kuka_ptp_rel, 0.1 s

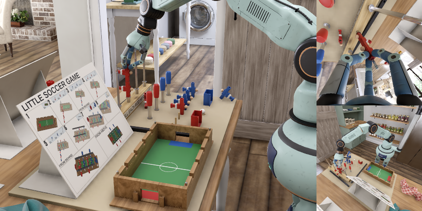R joints 32 53 58 21 45 -43, 664 -349 214, 42 -1 -91, 91 -1 42, 11, tips 0 -9 146, 14 7 147, -13 6 146. Torso joints 315. Base. Camera 146 1052 661, 25 -89 -39, -96 -27 -2

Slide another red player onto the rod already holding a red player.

GRIP(22.3)
SET_thumb({thumb_x 0.0, thumb_y -7.0, thumb_z 0.6})
SET_index({index_x 4.8, index_y 2.9, index_z 0.1})
SET_middle({middle_x -4.8, middle_y 3.0, middle_z 0.1})
